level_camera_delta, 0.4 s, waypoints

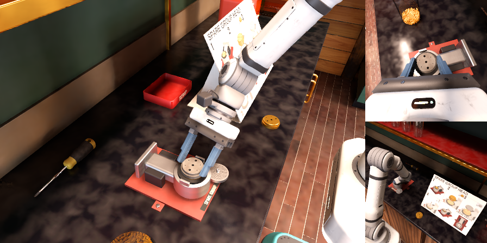R 36 497 429, -43 74 -52, -77 0 64, 55. Base. Camera 1506, 2 65 76, 100 -2 0

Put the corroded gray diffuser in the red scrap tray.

R497463521500478500490 B500500500
